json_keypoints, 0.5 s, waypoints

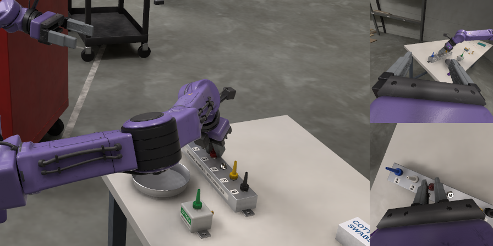R 661 -3 60, 44 29 -85, 54 -84 0, 19. L 427 357 241, 74 -67 -10, -67 -74 0, 94. Camera -23 -1131 819, 41 78 -47, 90 -43 8
{"right": {"points": [607.4, -37.8, 161.4, 650.0, 13.0, 59.6, 671.1, -19.7, 59.5]}, "left": {"points": [338.6, 437.4, 253.8, 389.0, 315.2, 241.1, 465.3, 399.8, 241.2]}}

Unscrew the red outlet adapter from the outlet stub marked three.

{"right": {"points": [647.1, -64.8, 161.1, 650.3, -0.6, 59.3, 669.9, -4.7, 59.3]}, "left": {"points": [338.2, 438.3, 253.2, 388.6, 316.0, 240.5, 465.0, 400.7, 240.6]}}
